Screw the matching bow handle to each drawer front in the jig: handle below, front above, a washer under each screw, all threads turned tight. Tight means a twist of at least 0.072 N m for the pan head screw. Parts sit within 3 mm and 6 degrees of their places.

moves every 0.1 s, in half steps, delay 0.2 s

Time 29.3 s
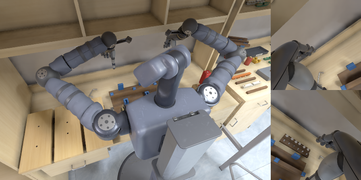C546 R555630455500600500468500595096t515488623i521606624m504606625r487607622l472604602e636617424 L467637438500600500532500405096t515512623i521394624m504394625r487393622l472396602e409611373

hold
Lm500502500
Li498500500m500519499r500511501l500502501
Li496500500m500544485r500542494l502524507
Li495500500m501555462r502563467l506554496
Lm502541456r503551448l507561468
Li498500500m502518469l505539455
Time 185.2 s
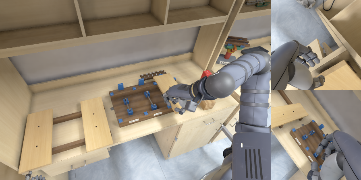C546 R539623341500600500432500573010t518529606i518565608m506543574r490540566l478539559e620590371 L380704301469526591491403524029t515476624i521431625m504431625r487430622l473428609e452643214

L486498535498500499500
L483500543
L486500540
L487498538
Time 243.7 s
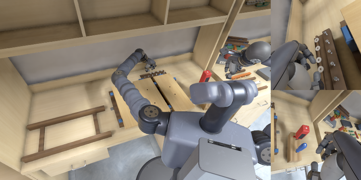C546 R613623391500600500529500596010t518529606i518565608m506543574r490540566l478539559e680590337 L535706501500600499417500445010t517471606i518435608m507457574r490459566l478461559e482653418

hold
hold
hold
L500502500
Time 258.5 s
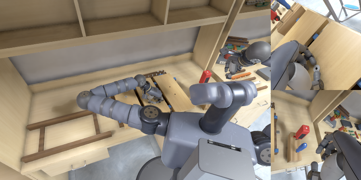C546 R613623391500600500529500596010t518529606i518565608m506543574r490540566l478539559e679591337 L535699409499600500400499494009t517471607i518437608m507455564r490458558l478459552e441649373

Li500498500
hold
Li499500500
Li500501500
hold
L500496500
L500482500i500499500m500501503r500500502l500500502
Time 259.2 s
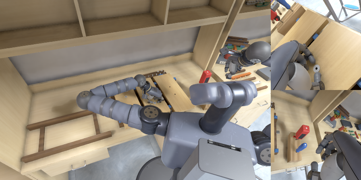C546 R613623391500600500529500596010t518529606i518565608m506543574r490540566l478539559e679591337 L535699409499600500400499493013t518472607i517434608m507455564r490458558l478459552e441649373

L503468505t500499500i500501500m499501510r500502508l501502507
L506460529500496500500i500501500m499499507r500501505l500501504
L510462557500490500500i500501500m500500506
L516476590500486500500m500500502r500500502l500500502e526492555
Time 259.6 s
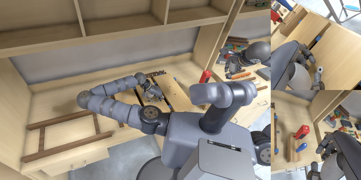C546 R613623391500600500529500596010t518529606i518565608m506543574r490540566l478539559e679591337 L535695410499600500400499493011t518472607i517435608m506457571r490460563l479461557e441649373

Re502496501 L520492610500482500500l500500502e535488566
L520498618500482500500
L519500620500482500500r500500501l501500501
L521500621500482500500
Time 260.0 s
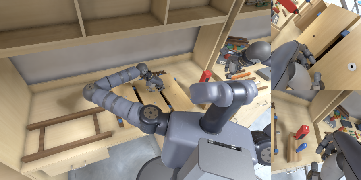C546 R613623391500600500529500596010t518529606i518565608m506543574r490540566l478539559e680590337 L538691429499600500402499482011t518471607i518435608m506457574r490460565l478461559e446647384

L522502619502480499500e549496560
L520502618502480499500e554494559
L519504620502480501500e558498559
L519510620502482501500e563500556
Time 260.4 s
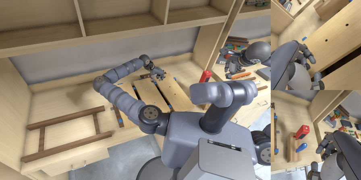C546 R613623391500600500529500596010t518529606i518565608m506543574r490540566l478539559e680590337 L543691458500600499405500468011t518471607i518435608m506457574r490460566l479461560e459646402

L520518618502482501500e569502556
L520526618502482501500e576508553
L519534614502482501500e581514551
L518546609502482501500e589520547
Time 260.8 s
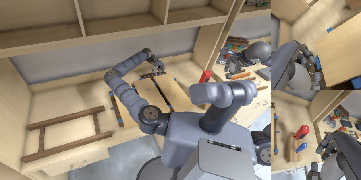C546 R613623391500600500529500596010t518529606i518565608m506543574r490540566l478539559e680590337 L547693480500600499410499457011t518471607i518435608m506457574r490460566l479461560e470646411

L516552603504484501500
L513552583504486501500
L510546559502490501500
L505526533
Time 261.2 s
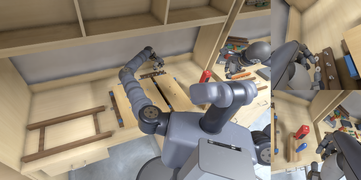C546 R613623391500600500529500596010t518529606i518565608m506543574r490540566l478539559e680590337 L551702502500600499415499447011t518471607i518435608m506457574r490460566l479461560e489650421

L499510512502498501500
L498500501
hold
L500504500
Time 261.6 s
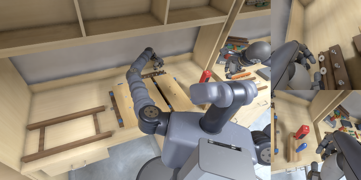C546 R613623391500600500529500596010t518529606i518565608m506543574r490540566l478539559e680590337 L552707508500600499417500444011t518471607i518435608m506457574r490460566l479461560e499654424

L499514498
L497526495502500501500
L497528495
L499522496
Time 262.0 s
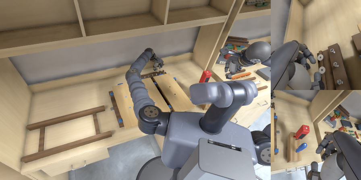C546 R613623391500600500529500596010t518529606i518565608m506543574r490540566l478539559e680590337 L552709507500600500417500444011t518471607i518435608m506457574r490460566l479461560e499654424

L501518498
L500516500
L500510500
hold
